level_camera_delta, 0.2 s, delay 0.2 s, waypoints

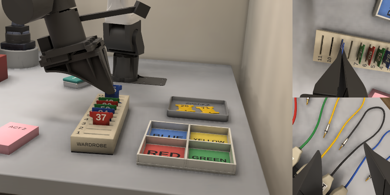R -690 130 739, 15 81 -56, -67 -34 -67, 75. L -55 187 644, 30 95 -2, -7 1 -100, 1. Camera 984, 1 30 95, 100 -4 0

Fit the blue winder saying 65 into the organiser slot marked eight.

R500500500 L499480494496501510499
